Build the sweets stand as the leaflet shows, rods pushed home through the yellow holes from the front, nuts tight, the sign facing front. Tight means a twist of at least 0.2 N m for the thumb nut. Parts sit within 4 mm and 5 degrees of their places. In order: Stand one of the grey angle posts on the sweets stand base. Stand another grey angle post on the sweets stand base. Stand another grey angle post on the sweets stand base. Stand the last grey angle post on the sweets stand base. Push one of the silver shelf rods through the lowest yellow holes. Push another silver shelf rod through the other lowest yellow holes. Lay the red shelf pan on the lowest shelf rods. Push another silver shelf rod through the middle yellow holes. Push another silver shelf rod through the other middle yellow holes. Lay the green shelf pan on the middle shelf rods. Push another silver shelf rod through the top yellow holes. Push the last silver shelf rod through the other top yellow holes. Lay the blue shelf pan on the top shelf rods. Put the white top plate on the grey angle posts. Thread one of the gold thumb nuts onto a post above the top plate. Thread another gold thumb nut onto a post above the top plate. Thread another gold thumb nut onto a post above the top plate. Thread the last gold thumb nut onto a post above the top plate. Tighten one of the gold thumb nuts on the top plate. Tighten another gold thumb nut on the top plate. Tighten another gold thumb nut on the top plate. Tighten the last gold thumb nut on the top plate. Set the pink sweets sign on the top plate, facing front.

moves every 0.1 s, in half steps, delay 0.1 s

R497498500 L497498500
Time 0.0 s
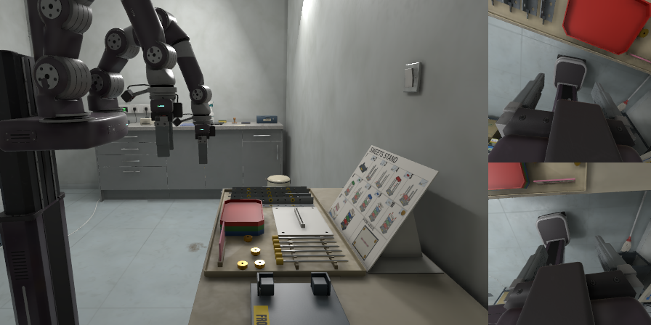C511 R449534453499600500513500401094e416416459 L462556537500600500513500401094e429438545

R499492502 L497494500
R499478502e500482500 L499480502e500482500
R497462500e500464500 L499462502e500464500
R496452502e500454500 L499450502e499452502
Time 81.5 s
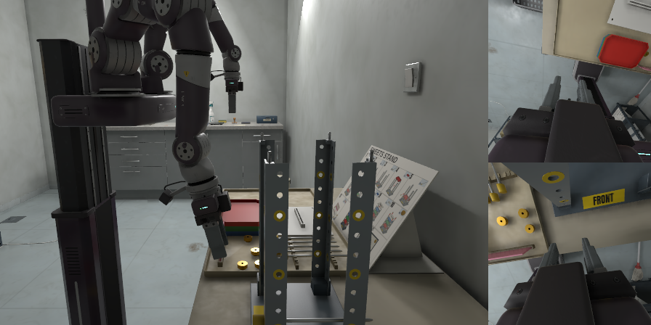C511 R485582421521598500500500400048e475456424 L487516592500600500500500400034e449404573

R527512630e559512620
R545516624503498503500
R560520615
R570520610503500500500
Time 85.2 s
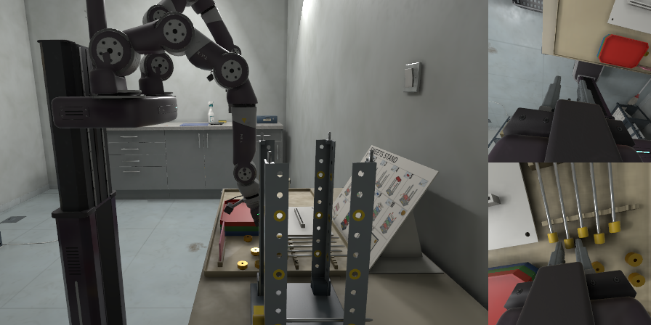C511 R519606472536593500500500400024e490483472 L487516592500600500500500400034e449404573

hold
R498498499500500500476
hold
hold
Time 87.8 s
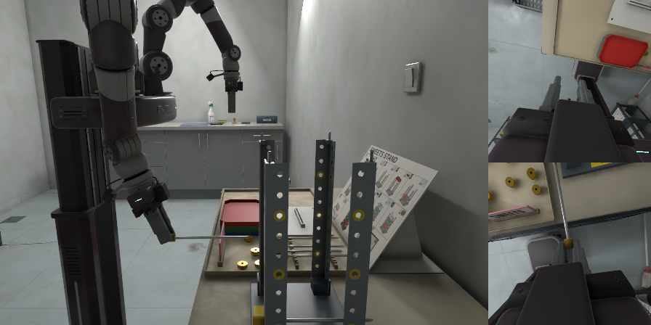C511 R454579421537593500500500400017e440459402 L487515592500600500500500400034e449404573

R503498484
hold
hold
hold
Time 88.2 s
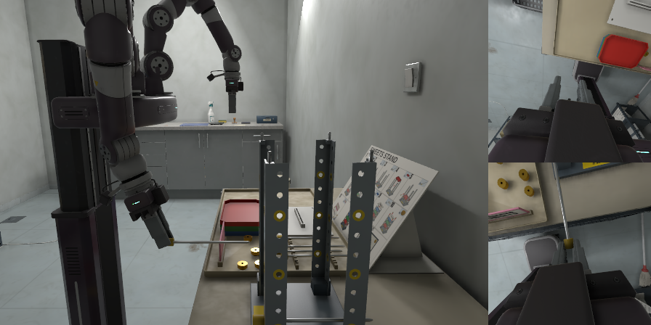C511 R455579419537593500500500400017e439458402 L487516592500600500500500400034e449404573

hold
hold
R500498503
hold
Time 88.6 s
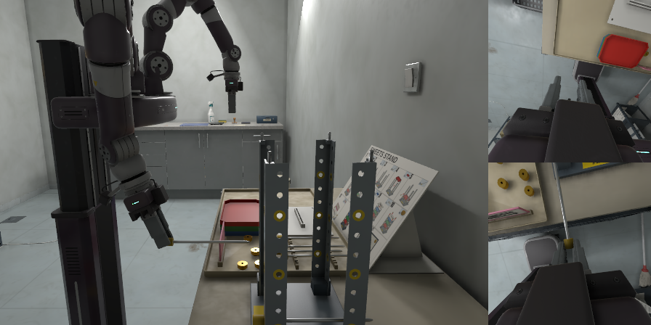C511 R455579419537593500500500400017e439458402 L487516592500600500500500400034e449404573

R500500503
hold
R499498502
hold
R501508493
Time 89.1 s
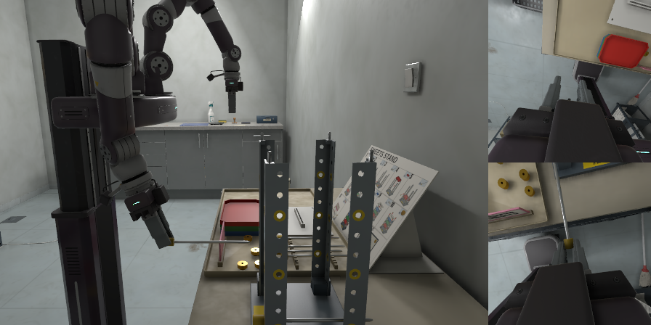C511 R455579419537593500500500400017e440458402 L487516592500600500500500400034e449404573

R505524481
R509530474
R513524475
R516516484
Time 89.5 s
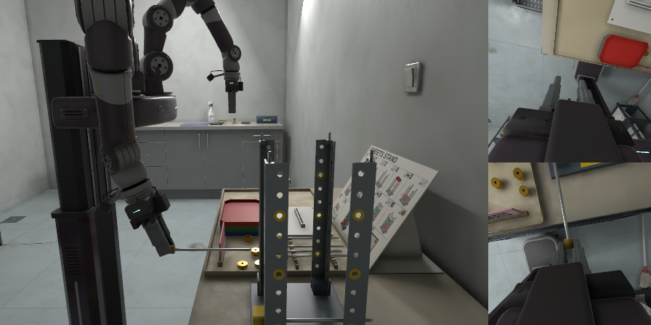C511 R457584415537593500500500400017e441463400 L487516592500600500500500400034e449404573

R518506494
R517500501
R517496501
R513498500
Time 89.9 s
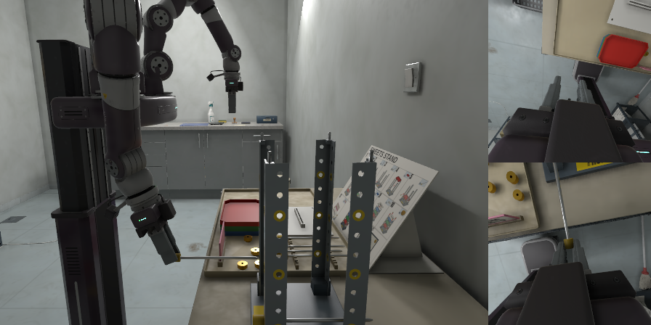C511 R460586414536593500500500400017e445464401 L487516592500600500500500400034e449404573

hold
hold
R499498502
hold
hold
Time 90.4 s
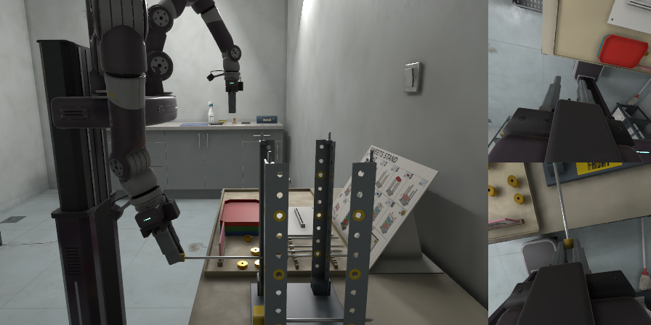C511 R462586414537593500500500400017e446464401 L487516592500600500500500400034e449404573

hold
R530498502
R562498500
R584498499
R590498502
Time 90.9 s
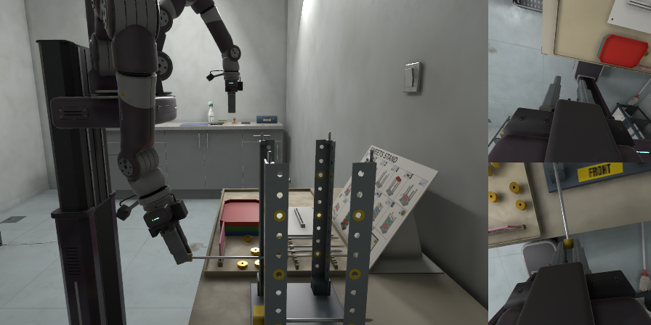C511 R470586413536593500499500400017e456463406 L487516592500600500500500400034e449404573

R592498502
R588498500
R572498500
R557498500
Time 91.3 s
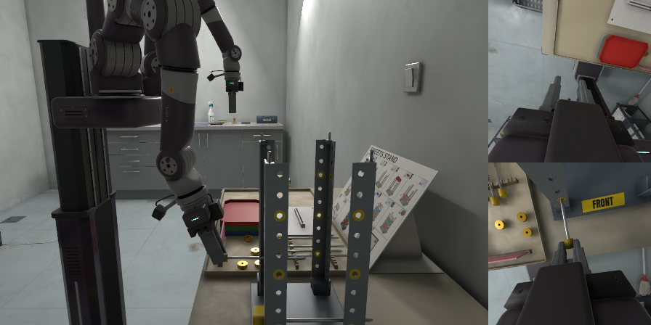C511 R489586413536593500500500400017e469463414 L487516592500600500500500400034e449404573

R537496499
R523498501
R518498500500500497500
R516498500
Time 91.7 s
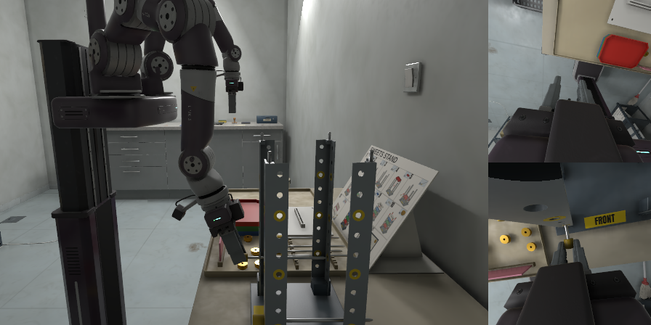C511 R497586413536593500500500400017e473463416 L487516592500600500500500400034e449404573

hold
R502498501
hold
hold
hold
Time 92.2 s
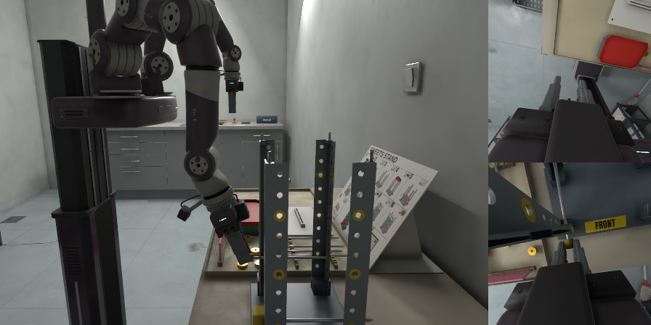C511 R499586413537593500500500400017e473463416 L487516592500600500500500400034e449404573

hold
R497496500
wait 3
R507498501
R516498500
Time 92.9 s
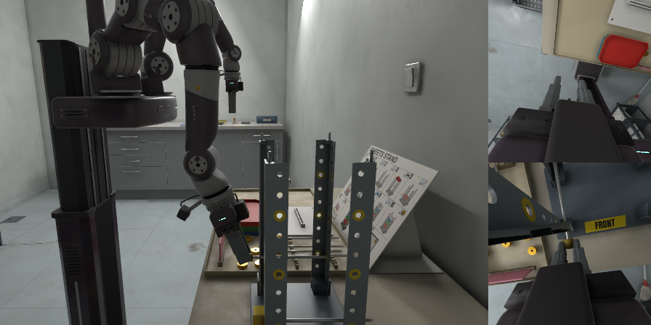C511 R499586413537593500500500400017e474463417 L487516592500600500500500400034e449404573

R518498500
R517498501
hold
R503496500
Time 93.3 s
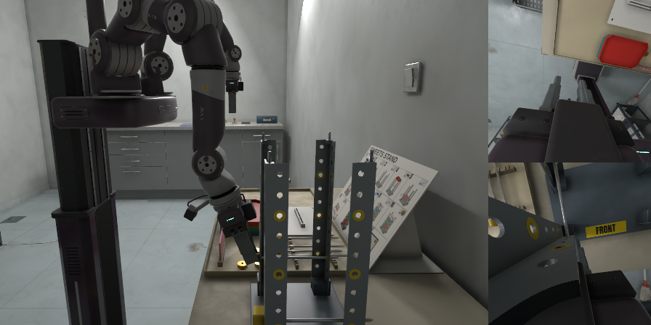C511 R502586413536593500500500400017e475463418 L487516592500600500500500400034e449404573

hold
hold
R500498500
R497498500500500500515
hold
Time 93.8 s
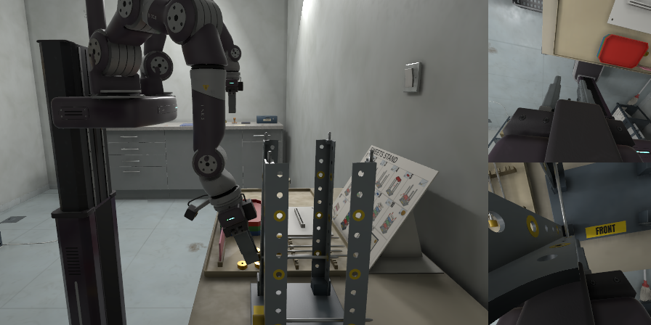C511 R502586413536593500500500400017e475463418 L487516592500600500500500400034e449404573

hold
hold
R492498501
R476490501
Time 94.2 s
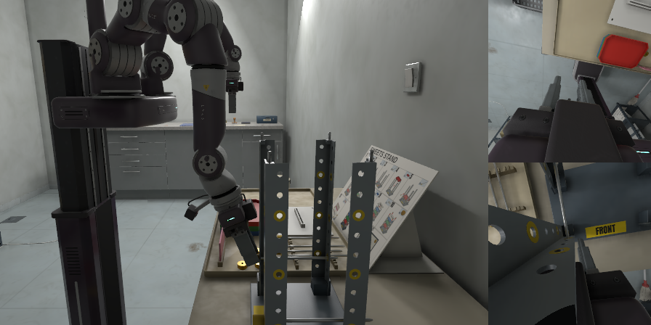C511 R502586413536593500500500400032e475463418 L487516592500600500500500400034e449404573

R456482503500500500487
R434472507495506503500
R422468521492514509500
R434474560496528515500
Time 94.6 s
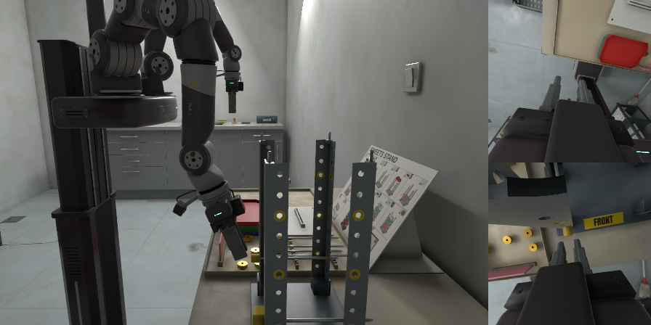C511 R492582414535594497497498400019e470457418 L487516592500600500500500400034e449404573

R454482599504540517500
R467488624511548515500
R475492633515550510500
R481498635519552508500
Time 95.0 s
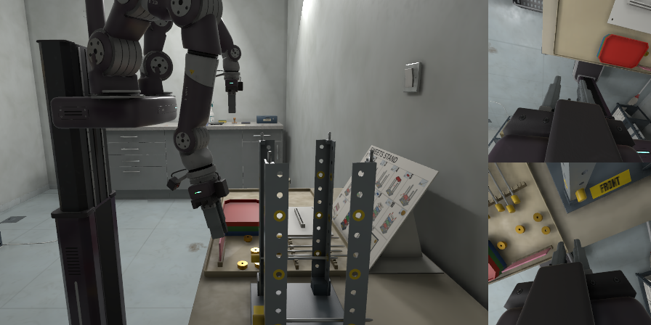C511 R483578434523597492468499405019e479453439 L487516592500600500500500400034e449404573

R483500636525552508500
R484502635525554508500
R485506636524556509500
R488508636518556513500
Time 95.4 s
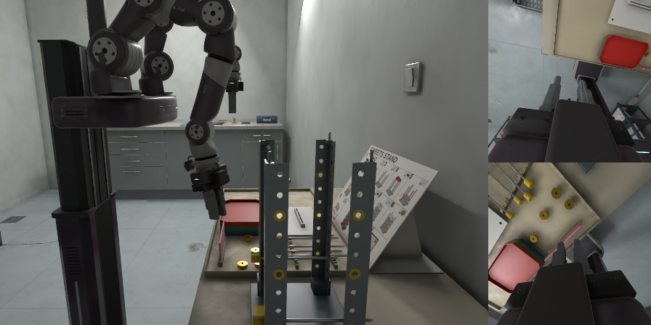C511 R480578462515599498434508426019e484453467 L487516592500600500500500400034e449404573

R488506636516558516500
R487506635511558515500
R486506632507558514500
R487506628504556511500
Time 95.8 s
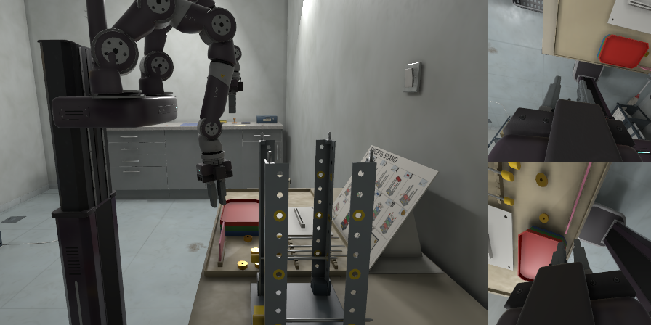C511 R478580490505600500408505460019e478453495 L487516592500600500500500400034e449404573

R490504619502554507500
R492504597501544506500
R495504571502532504500e483506546
R499500541503518503500e494504523
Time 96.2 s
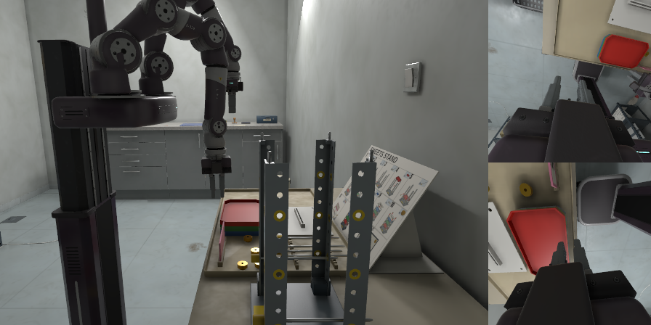C511 R476582512500600499400500495019e471455510 L487516593500600500500500400034e449404573

Re496500505
R502498504
hold
hold
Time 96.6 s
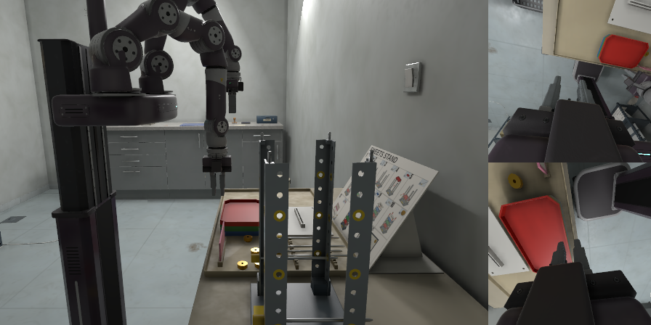C511 R476582515500600500400500500019e470455511 L487516592499600500500500400034e449403573

hold
R505530497500500500500
R511562493
R511570493
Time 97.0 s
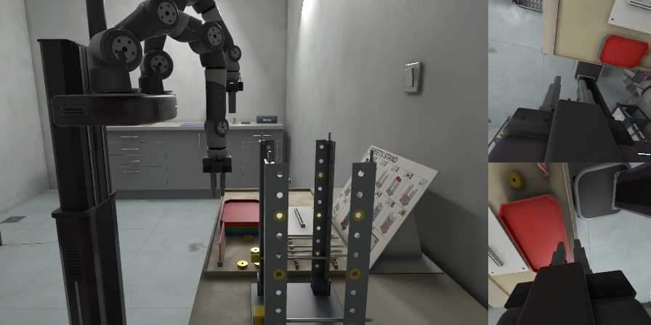C511 R477586515500600499400500500019e472461511 L487516593500600500500500400034e449404573

R509560495
R504546495
R498532496
R498516499
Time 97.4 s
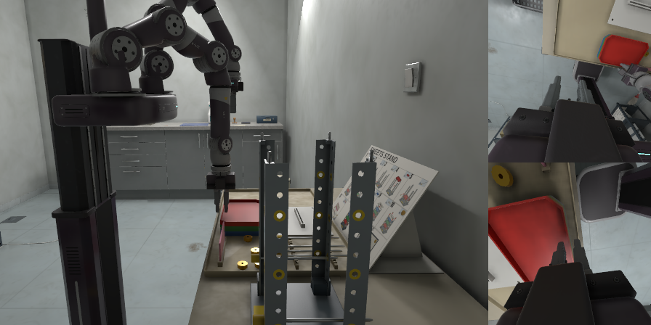C511 R479598515499600499400499500019e473472511 L487516592500600500500500400034e449403573

Re506506508
hold
R498500496500498500482
hold
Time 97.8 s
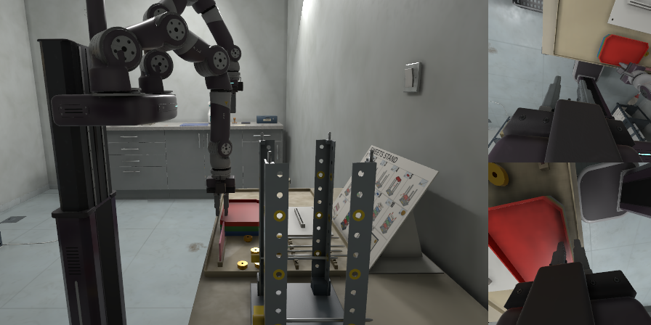C511 R479600515500600499400500500019e474472511 L487516593500600500500500400034e450403573

R497498497
hold
hold
hold
hold
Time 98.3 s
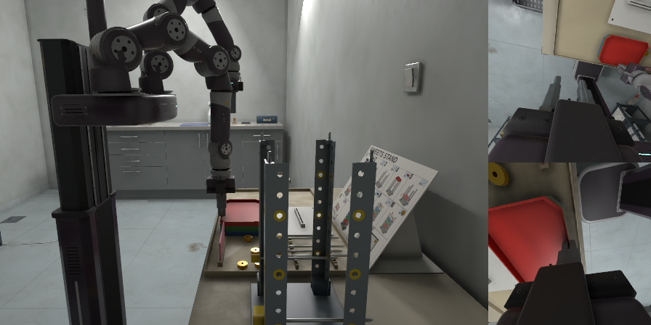C511 R479600515500600499400500499002e474472511 L487516592500600500500500400034e449403573

hold
R498498496
hold
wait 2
R498470499
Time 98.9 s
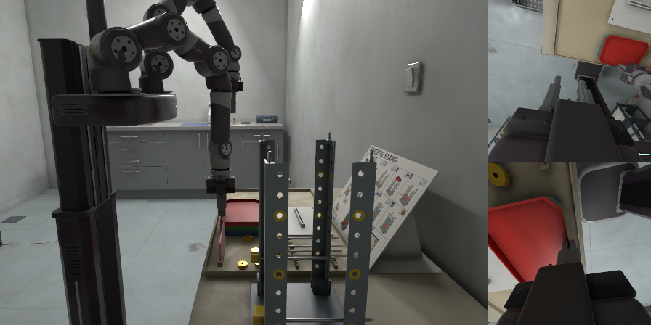C511 R479600514500600499400500499002e474472511 L487516592500600500500500400034e449403573

R498440499
R500406497
R501384490
R506374474e503378474 Le498500499
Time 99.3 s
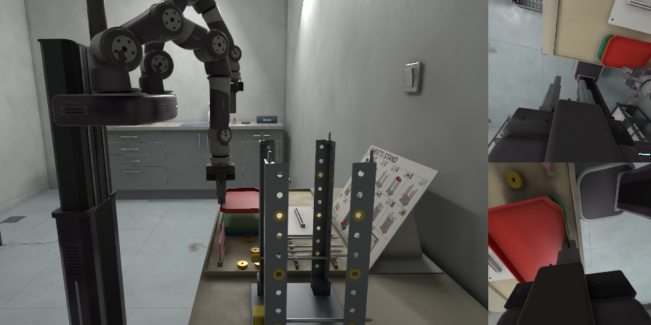C511 R479582514500600500400500499002e473455509 L487516592499600500500500400034e449403573

R512378455
R515394445
R515412445499502502500
R514422446
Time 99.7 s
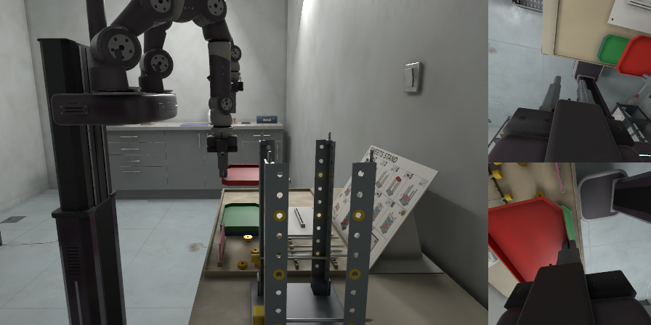C511 R482559504500600500400500499002e473433499 L487516592499600500500500400034e449404573

R514426449499500502500
R513428451
R513430451
R517418442
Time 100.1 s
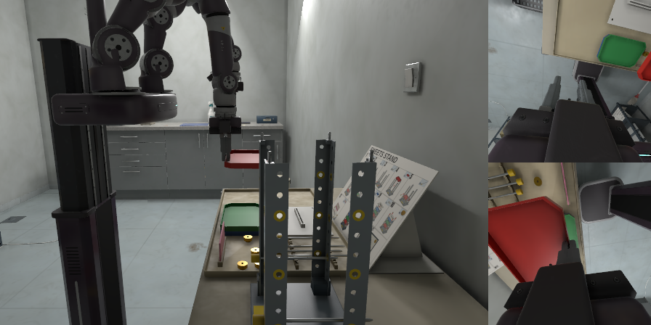C511 R485545494499600500400499499002e470419487 L487516592500600500500500400034e449404573

R522400430499500502500
R525390417
R526390410
R528400401497502495500
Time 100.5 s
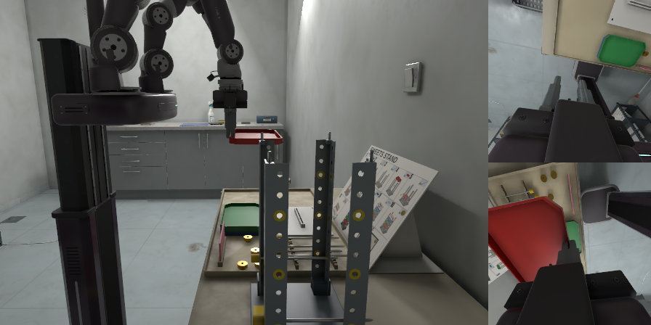C511 R490523478498600501400498499002e458404471 L487516592500600500500500400034e449404573

R532414389496502492500
R536436379496500486500
R539454369497500482500
R537470362497500479500
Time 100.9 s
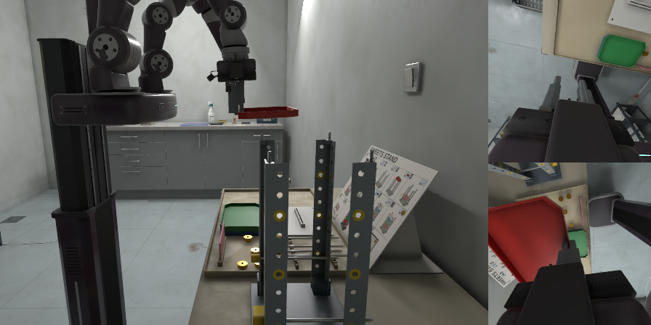C511 R497509454507600500400507500002e449398460 L487516592500600500500500400034e449404573

R535480358496500476500
R528492357498500475500
R525500357496500473500
R522508355496502473500
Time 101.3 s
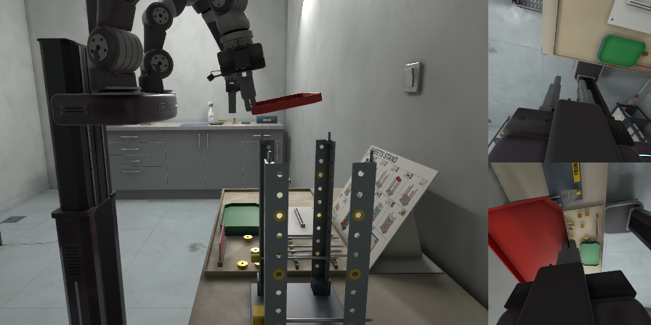C511 R504508425524597501403524499002e449400447 L487516592500600500500500400034e449404573

R519514355496502473500
R518516356496500473500
R517514358496500473500
R515512372498502475500
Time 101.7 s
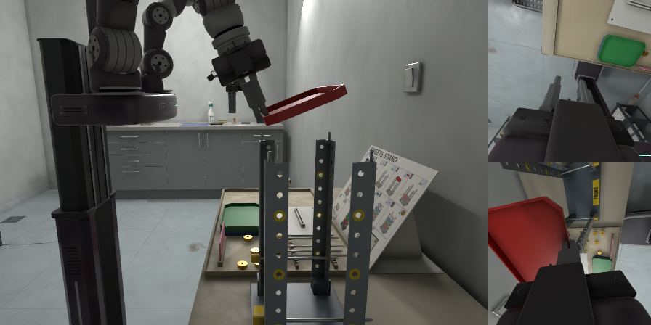C511 R509511396541591501409541499002e451409430 L487516592500600500500500400034e449404573

R512508398497502479500
R507504433497502485500
hold
R498496496
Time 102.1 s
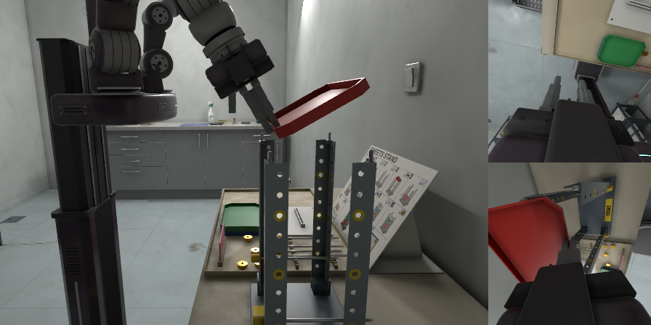C511 R510514381550587500413550500002e451415421 L487516592500600500500500400034e449404573

hold
hold
R497496500
hold
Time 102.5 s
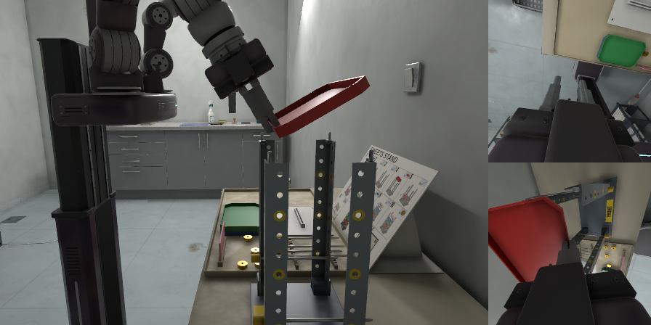C511 R510513381550586499414550499002e451415422 L487516592500600500500500400034e449404573

hold
hold
R497496503
R499496504
hold
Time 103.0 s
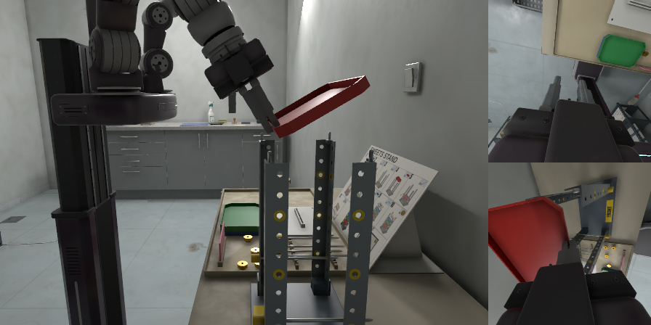C511 R510513381550586499414550500002e451415422 L487516592500600500500500400034e449404573

hold
R496500502 Le493508496
R496520499
R494542498501500498500
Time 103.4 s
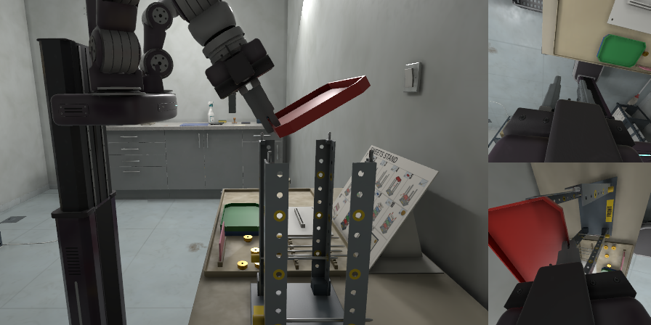C511 R510514381550586499414550499002e451417422 L487516592500600500500500400034e448405573

R494552498
R493556499501500498500
R488554498501502498500
R484552500
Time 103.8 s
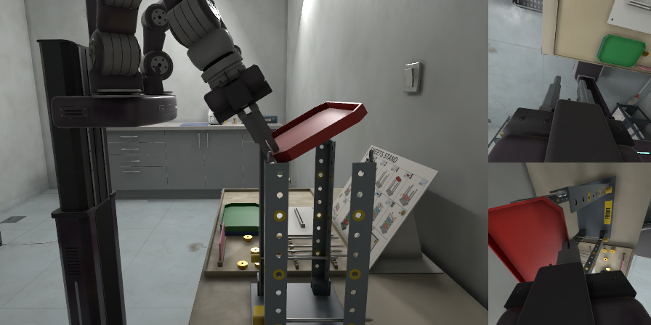C511 R510526381551586500414551500002e453424417 L487516592500600500500500400034e448404573

R486546501
R489538501500500500500
R493526502499500510500
R495518503499500520500
